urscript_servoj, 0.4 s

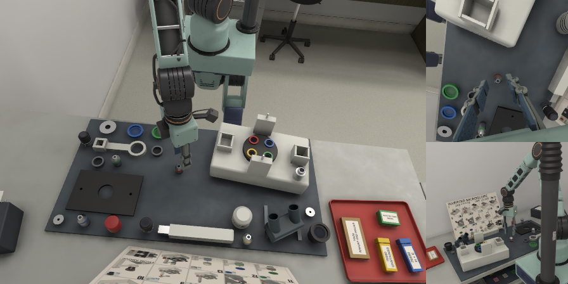R joints 34 30 36 115 -25 43 -104, 466 -32 95, 0 0 -100, 86 52 0, 44. Torso joints 355. Base. Camera 862 56 767, -56 -1 -83, -9 99 5
servoj([0.5947, 0.5211, 0.6316, 2.0020, -0.4417, 0.7525, -1.8138])
rq_move(173)
set_torso([0.355])
set_base([0.000, 0.000, 0.0000])

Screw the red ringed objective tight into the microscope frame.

servoj([0.5741, 0.5833, 0.5884, 1.9930, -0.4878, 0.7039, -1.7973])
